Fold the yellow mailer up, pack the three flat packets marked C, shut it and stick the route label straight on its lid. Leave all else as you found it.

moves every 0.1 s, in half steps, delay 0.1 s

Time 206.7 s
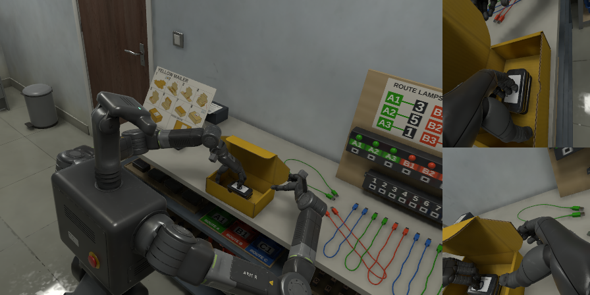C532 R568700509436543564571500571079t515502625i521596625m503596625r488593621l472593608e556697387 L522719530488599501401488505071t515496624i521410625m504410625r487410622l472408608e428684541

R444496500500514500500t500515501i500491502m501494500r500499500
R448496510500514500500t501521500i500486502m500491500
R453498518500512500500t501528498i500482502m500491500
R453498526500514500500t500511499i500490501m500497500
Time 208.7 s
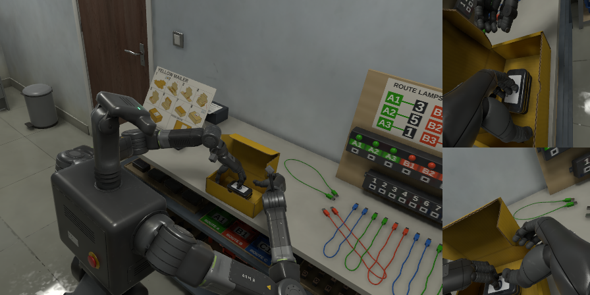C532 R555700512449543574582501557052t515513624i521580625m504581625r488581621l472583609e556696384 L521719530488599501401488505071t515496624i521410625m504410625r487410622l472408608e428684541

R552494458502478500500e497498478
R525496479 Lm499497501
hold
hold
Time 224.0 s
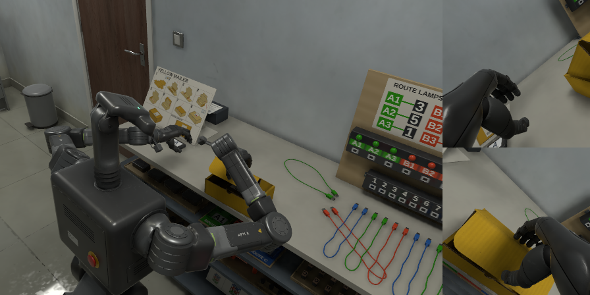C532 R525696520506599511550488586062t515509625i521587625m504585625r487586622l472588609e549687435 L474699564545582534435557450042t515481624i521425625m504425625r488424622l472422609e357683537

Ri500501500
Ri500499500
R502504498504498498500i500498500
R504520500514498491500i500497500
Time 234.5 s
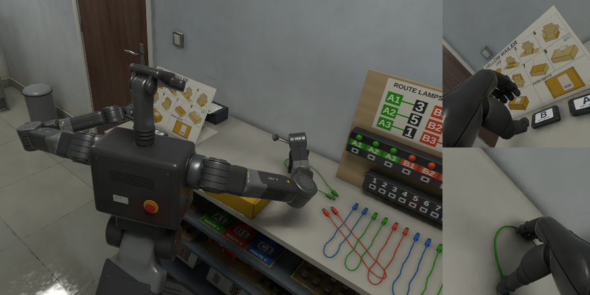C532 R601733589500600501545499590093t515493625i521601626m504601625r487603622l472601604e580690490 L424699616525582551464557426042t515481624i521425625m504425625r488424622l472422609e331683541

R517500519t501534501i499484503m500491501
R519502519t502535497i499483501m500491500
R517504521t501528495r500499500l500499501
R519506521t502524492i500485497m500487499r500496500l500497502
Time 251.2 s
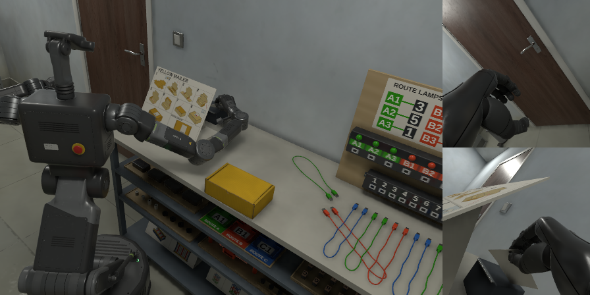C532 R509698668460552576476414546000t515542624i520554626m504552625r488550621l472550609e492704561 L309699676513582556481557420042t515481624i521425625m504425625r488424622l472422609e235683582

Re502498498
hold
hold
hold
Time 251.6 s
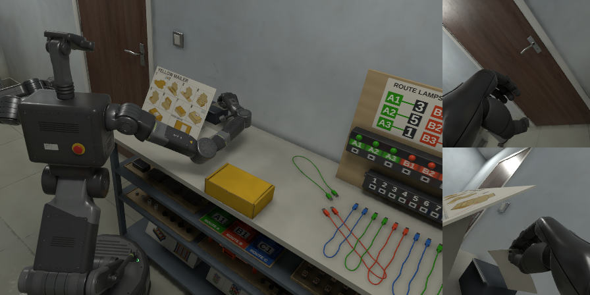C532 R511696666461553575476415547000t515542624i520554626m504552625r488550621l472550609e493702560 L308699676513582556481557420042t515481624i521425625m504425625r488424622l472422609e235683582

hold
R516476489496498496500
R531454481490498494500
R541440476488500492500
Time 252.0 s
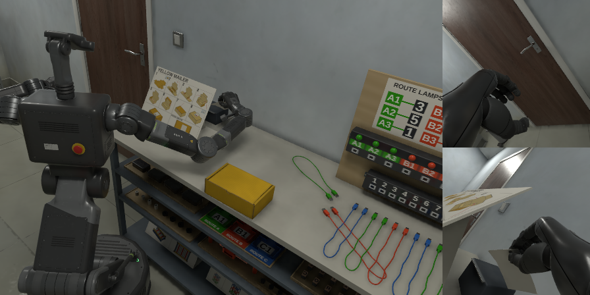C532 R514692664461556574474417549000t515542624i520554626m504551625r488550621l472550609e495698560 L309699676513582556481557420042t515481624i521425625m504425625r488424622l472422609e235683582

R539444477488500494500
R541444476488500494500
R537446479488500494500
R523464485e514456501
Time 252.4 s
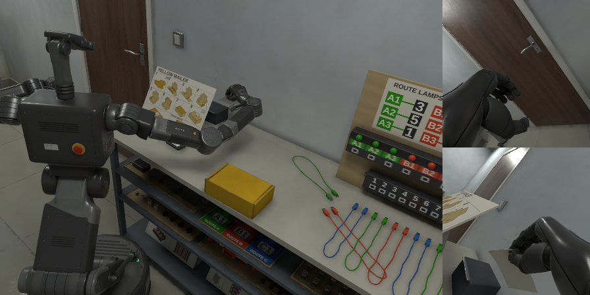C532 R522683660463562569471422555000t515542624i520554626m504551625r488550621l472550609e499689560 L309698676513582556481557420042t515481624i521425625m504425625r488424622l472422609e235683582

R508486496
hold
hold
hold
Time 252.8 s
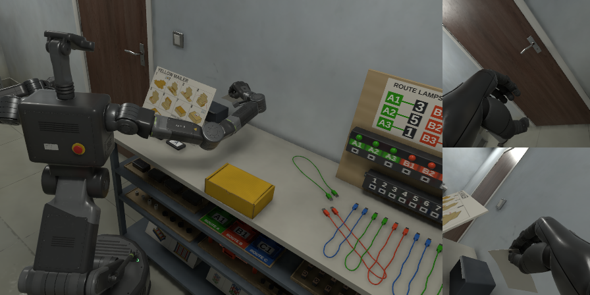C532 R524680659464564568470423557000t515542624i520554626m504551625r488550621l472550609e500684560 L309699676513582556481557420042t515481624i521425625m504425625r488424622l472422609e235683582

hold
hold
R496498500
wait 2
Rt502513495i500489495m500497498r499500500
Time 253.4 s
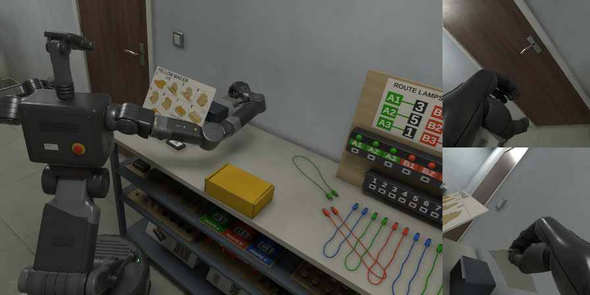C532 R524680659464564568470423557000t515542624i520554626m504551625r488550621l472550609e500684560 L309699676513582556481557420042t515481624i521425625m504425625r488424622l472422609e235683582

hold
hold
B499498498
Rr501498499 B495494493
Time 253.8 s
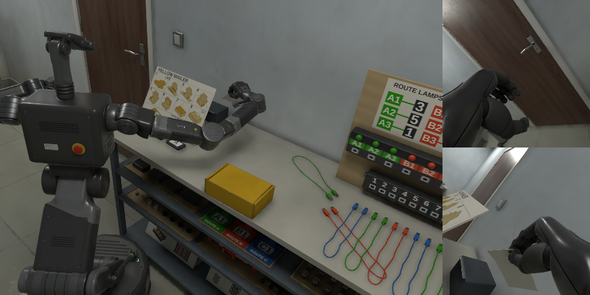C532 R524680659464564568470423557000t515542624i521553625m504552625r487550622l472550609e500684560 L309699676513582556481557420042t515481624i521425625m504425625r488424622l472422609e235683582

B489487486
B482479478
B476472470
B471467463
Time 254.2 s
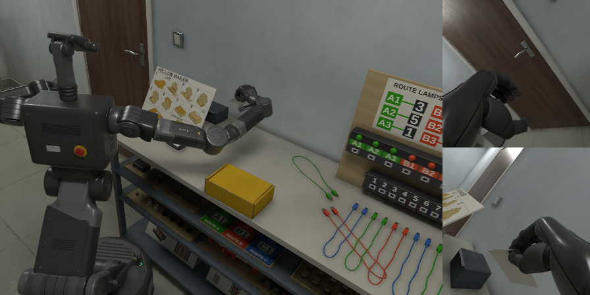C532 R538680642468564570473423559000t515542624i521553625m504552625r488550622l472550609e509684544 L324699673517582554476557421042t515481624i521425625m504425625r488424622l472422609e245683583

B466462457
B461457452
B457453447
B455451444
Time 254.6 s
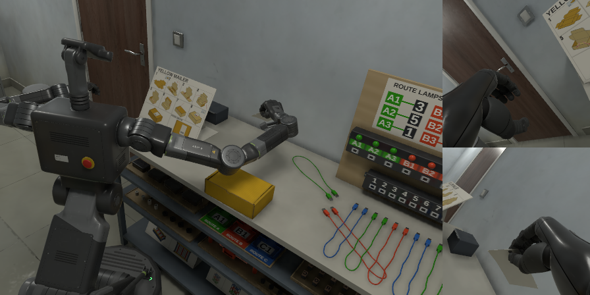C532 R567680600478564573482423562000t515542624i521553625m504552625r488550622l472550609e524684508 L359699660524582552466557425042t515481624i521425625m504425625r488424622l472422609e268683582

B453449441
B451448440
B452448441
B452448441
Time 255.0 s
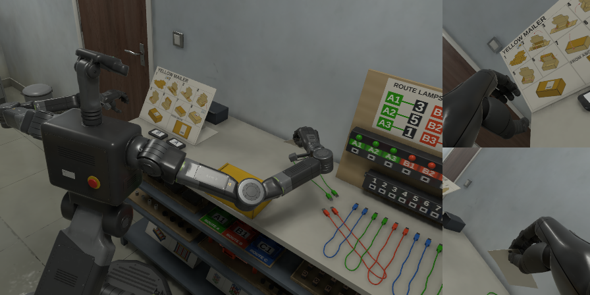C532 R594680543491564576493423564000t515542624i521553625m504552625r488550622l472550609e536684459 L400699638532582547453557432042t515481624i521425625m504425625r488424622l472422609e297683577

B455450443
B457453446
B460456450
B465461457
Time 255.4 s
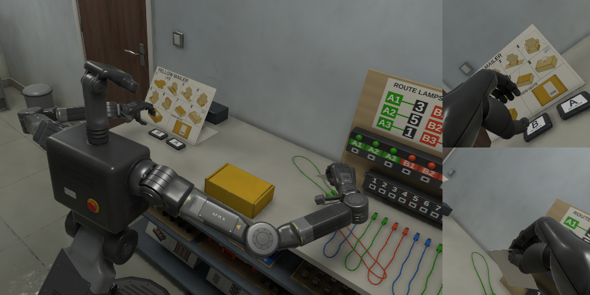C532 R610680486503564577503423564000t515542624i521553625m504552625r488550622l472550609e539684414 L434698611539582541443557441042t515481624i521425625m504425625r488424622l472422609e322683568

B470465462
B475471467
B481478475
Rt501512495r500498499 B487485483
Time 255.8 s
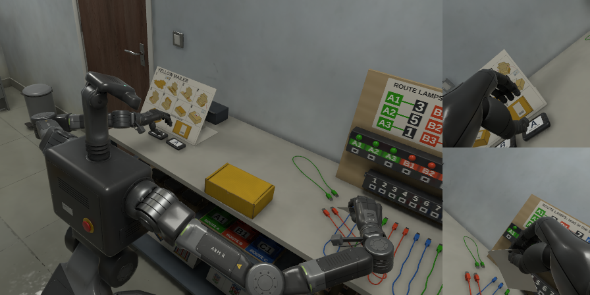C532 R615680453510564576509423563000t515542624i521553625m504552625r488550622l472550609e538684390 L451698594543582538438557446042t515481624i521425625m504425625r488424622l472422609e334683562

B493491491
hold
hold
hold
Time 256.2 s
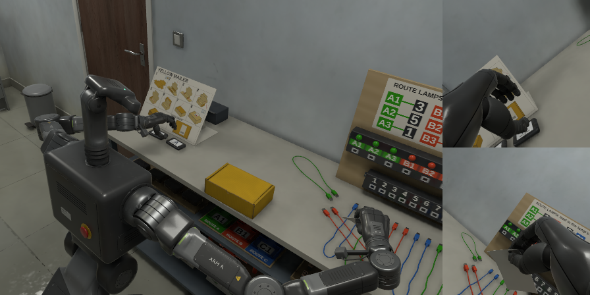C532 R616680445512564576510423563000t515542624i521553625m504552625r487550621l472550609e537684381 L455699590544582536437557448042t515481624i521425625m504425625r488424622l472422609e339683559

hold
hold
hold
hold
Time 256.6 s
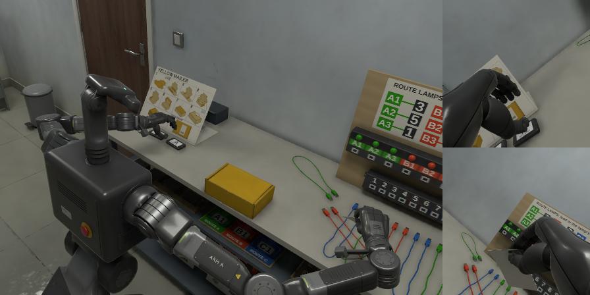C532 R616680445512564576510423563000t515542624i521553625m504552625r487550621l472550609e537684381 L455698589544582536437557448042t515481624i521425625m504425625r488424622l472422609e339683559

hold
R471498533504494510500
R446500564509490522500e488540502
R431504583511486528500
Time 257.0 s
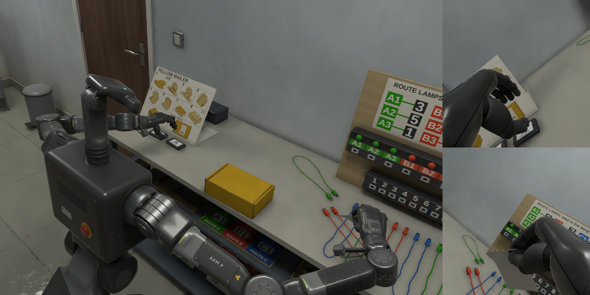C532 R610680451505563578514422561000t515542624i521553625m504552625r487550621l472550609e536687381 L455698589544582536437557448042t515481624i521425625m504425625r488424622l472422609e339683559

R433502583513488528500
R433502583513486526500
R433502581511486526500
R431504581511486528500e493532514
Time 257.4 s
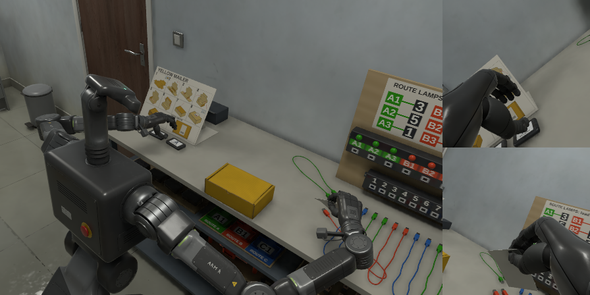C532 R596681468486555582523421557000t515542624i521553625m504552625r487550621l472550609e534696384 L455699590544582536437557448042t515481624i521425625m504425625r488424622l472422609e339683559

R431504581513486528500e493530514
R433504581513488528500
R435504581513488526500e493544534
R433504581511488526500e492552546
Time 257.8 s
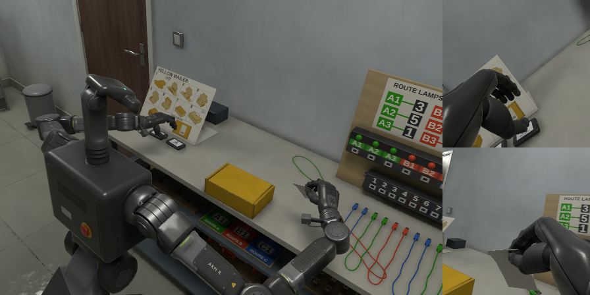C532 R584681483471545584532422553000t515542624i521553625m504552625r487550621l472550609e533701386 L455699590544582536437557448042t515481624i521425625m504425625r488424622l472422609e339683559

R433504581511486526500e490550546 L504498496500502500500t500498500i500502500m500502500r500502500l500502500
R433504579511488526500e490540542 L527498477498516504500t500495500m500501500
R433508579511488524500e490536540 L554498454498530508500t500499500m500502500r500502500l500503500
R437510572509492518500e487534537 L570496443498536508500t500498500i500501500r500502500
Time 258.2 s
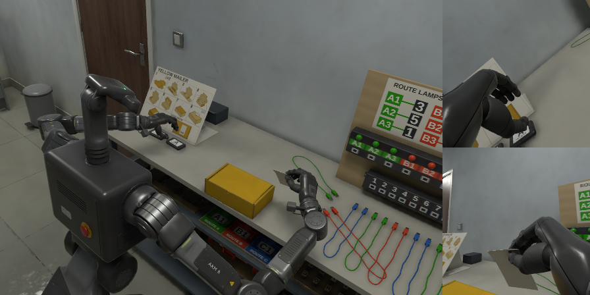C532 R569682499456532584541424551000t515542624i521553625m504552625r487550621l472550609e531710395 L458699586545583533432555452038t515479624i521426625m504426625r488426622l472424609e341684560

R437516568507494514500e487534533 L574498439498538510500t500492499i500505500m500503500r500503500l500503500
R436516562504496510500e485528527 L574496439496540510500t500501500i500501500m501500500
R438520556e485526525 L572494439496540508500t500495500i500503500m500502500r500503500l500503500
R438520552e485522523 L572494439496538508500t500501501
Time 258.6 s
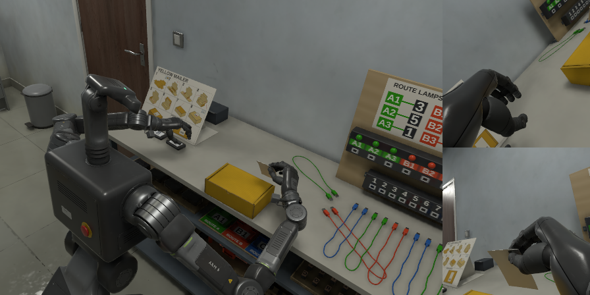C532 R555686514450524583546426550000t515542624i521553625m504552625r487550621l472550609e528718403 L476698572546587517417549474032t515476624i521429625m504428625r488429622l472428609e357685567

R442522548e485522521 L572496439498538510500t500499500m500501500r500503500l500503500
R451522540e487520519 L572494439498538508500t501491498i500506499m500503499
R461524529e487520515 L572496439496538508500t500497500i500504500m500504500r500503500l500503500
R473526519e486516511 L574498441496536508500
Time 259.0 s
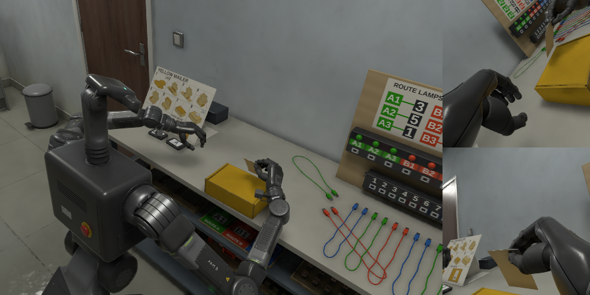C532 R546690522450524583546426550000t515542624i521553625m504552625r487550621l472550609e525721406 L489698561543590505410543494023t516470623i521434625m504431625r488432622l472430609e369684570

R480526511e484514507 L576498443498534508500t499502501m500503501r500502500l500502500
R486524501500500502500e486512499 L582502447498526506500t500497500i500502500m500501500
R486520493498500502500t501511496m500498499e488508488 L588506453498520504500t500499500i500501500m500502500
R485516485496500502500 L595512460500512502500t500495499i500503500
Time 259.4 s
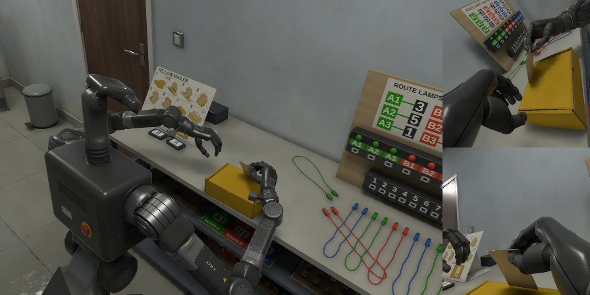C532 R542696524450524583547427550000t515542624i521553625m504552625r487550621l472550609e522725407 L508699549537593494409538514020t515470624i521436625m504434625r488434622l472433609e393682571

R485514483496500502500 L599514466500506500500t500501500i500499500
R485516483494500504500 L603520468500502500500
R485516485494498504500 L597518472
R487520486494498504500 L561512484
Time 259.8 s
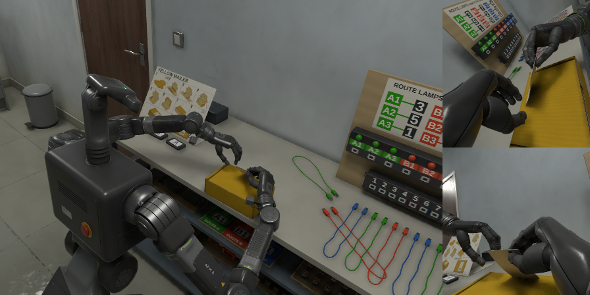C532 R539700521449526582549430553000t515542624i521553625m504552625r487550621l472550609e520724402 L528703542536593492409537518020t515470624i521435625m504435625r488434622l472433609e414683564

R490520488494500504500 L522502495
R490518492492500504500
R488518494492500506500 L494496502
R492520494490500506500
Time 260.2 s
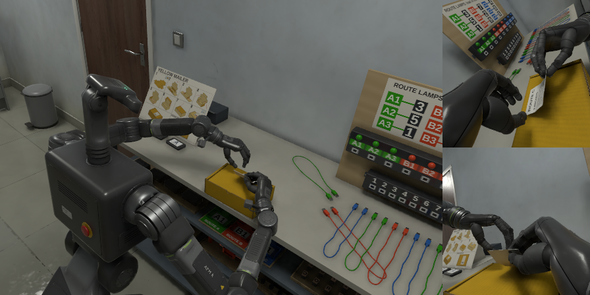C532 R538704519448528581551434556000t515542624i521553625m504552625r487550621l472550609e519724399 L532704541536593493409537517020t515471624i521435625m504435625r488434622l472433609e417683563

R496520494490500506500
R498510496494500504500
hold
hold
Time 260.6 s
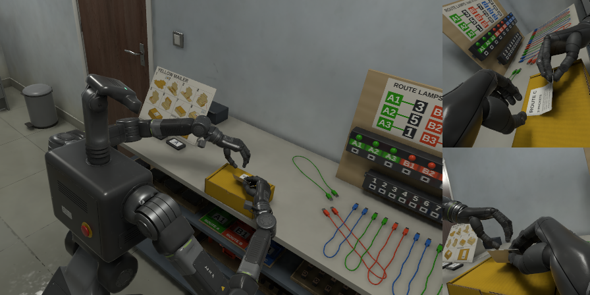C532 R537708518447529579553439559000t515542624i521553625m504552625r487550621l472550609e520723397 L532704541537593493409537517020t515471624i521435625m504435625r488434622l472433609e417683563

hold
hold
L496498500
R498496498 L494498502
hold
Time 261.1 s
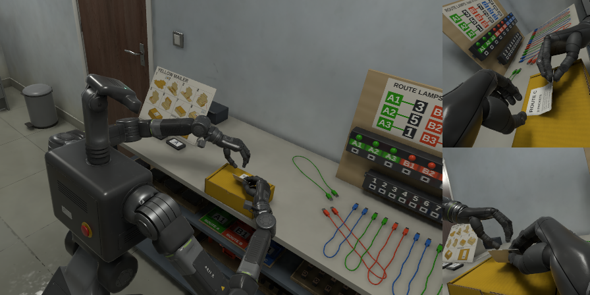C532 R537707518447529579553439559000t515542624i521553625m504552625r487550621l472550609e520723397 L532704541537593493409537517020t515471624i521435625m504435625r488434622l472433609e416683563

hold
hold
L524504489
L549512478
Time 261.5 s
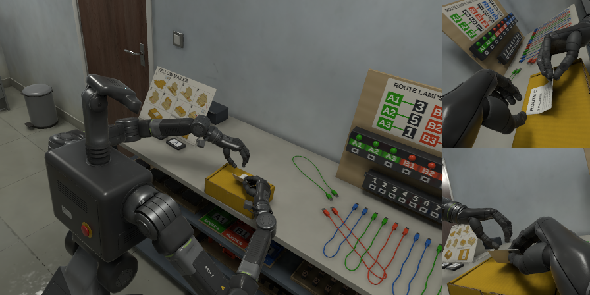C532 R537707518447529579553439559000t515542624i521553625m504552625r487550621l472550609e520723396 L531704542537593493409537517020t515471624i521435625m504435625r488434622l472433609e418683562

L561518474502502500500
L557518476
L541520482
L528524487
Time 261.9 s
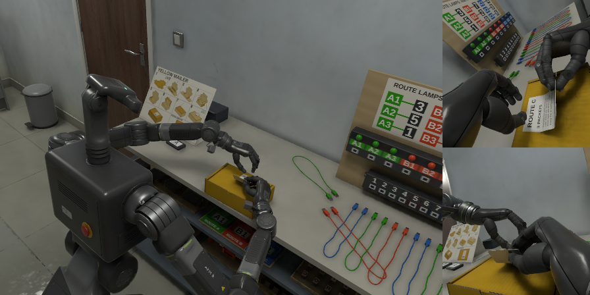C532 R538707518447529579553439559000t515542624i521553625m504552625r487550621l472550609e520723396 L542707537536593493409537518021t515471624i521435625m504435625r488434622l472433609e427684557

L512526496
L504528498500500498500e504510494
L498518500
hold
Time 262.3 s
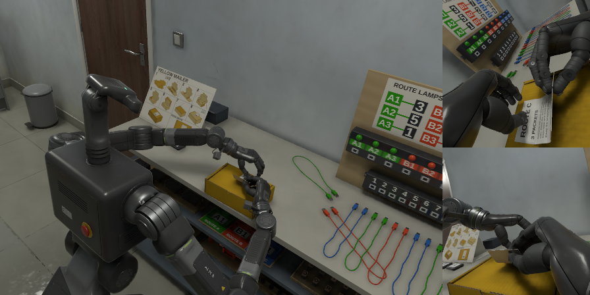C532 R537707518447530579553439559000t515542624i521553625m504552625r487550621l472550609e520723396 L547713535537593493409538518019t516469624i521435625m504435625r488434622l472433609e430686554

Lt499504501
Lt499505502
Lt499506502
Rt501506498i500495498m500499500 Lt499507502
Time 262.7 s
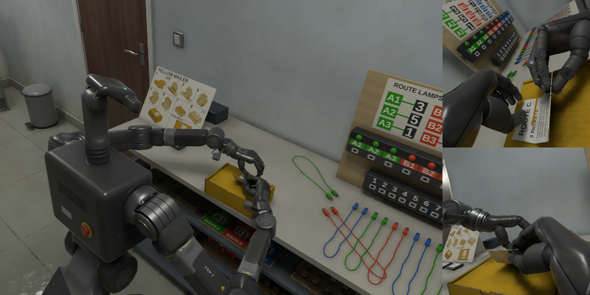C532 R537707518447530579553439559000t515542624i521553625m504552625r487550622l472550609e520723397 L547713535537593493409538518017t516467623i521435625m504435625r488434622l472433609e430686554

Rt501500500i500499500m500499500r500499500 Lt498508502
Rt500499500i500501500m500501500r500501500l500501500 L498508500
Rt500498500i500502500m500502500r500502500l500502500 Lt498509502
Rt500498500i500503500m500503500r500503500l500503500
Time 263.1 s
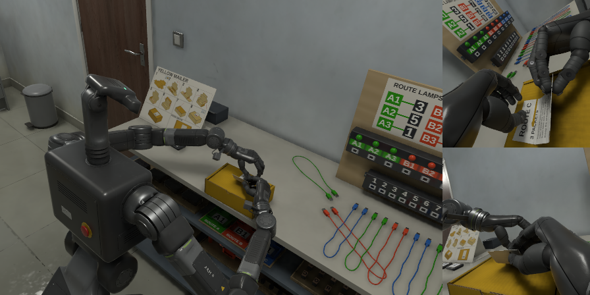C532 R537707518447530579553439559000t515540624i521554625m504552625r487550622l472550609e520723397 L547713535537593493409538518018t515468624i521435625m504435625r488434622l472433609e430686554

Rt500497500i500503500m500503500r500503500l500504500 Lt499510501
Rt500490500i500508500m500510500r500511500l500511500
Rt501488500i500508500m500510500r500511500l500513500
Rt501488500r500509500 Lt499511502
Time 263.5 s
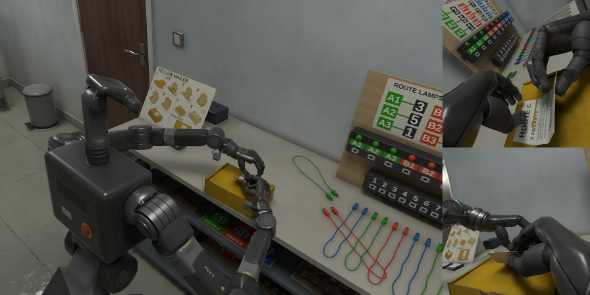C532 R537707518447529579553439559012t514533624i521560625m504560625r487559622l472559609e520723396 L547713535537593493409538518019t515469624i521435625m504435625r488434622l472433609e430686554

Rt501492500i500503500l500506500
hold
Lt499512502
hold
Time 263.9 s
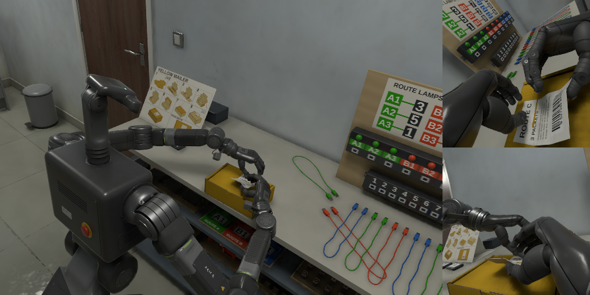C532 R537707518447530579553439559025t514524624i521564625m504565625r487565622l472567609e520723397 L547713535537592493409538518019t515469624i521435625m504435625r488434622l472433609e430686554

Rt502500501
Rt502501501 Lt498513502
Rt501504500
Rt500504500
